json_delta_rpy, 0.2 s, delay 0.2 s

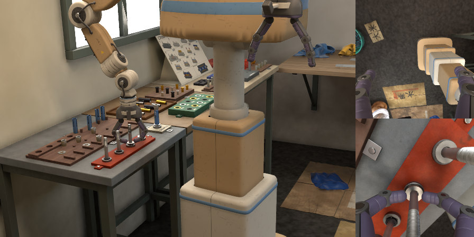R 54 -374 10, 0 0 -100, -61 79 0, 21, tips 0 -20 130, 0 18 130. L 294 285 415, 0 0 -100, 0 -100 0, 126, tips 0 75 146, 0 -74 147. Base. Camera 1383 713 641, -79 -53 -30, -54 84 -3

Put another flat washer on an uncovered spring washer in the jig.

{"right": {"grip": 0.22, "thumb": {"thumb_x": 0.0, "thumb_y": -4.4, "thumb_z": 0.1}, "index": {"index_x": 0.0, "index_y": 4.2, "index_z": 0.4}}}
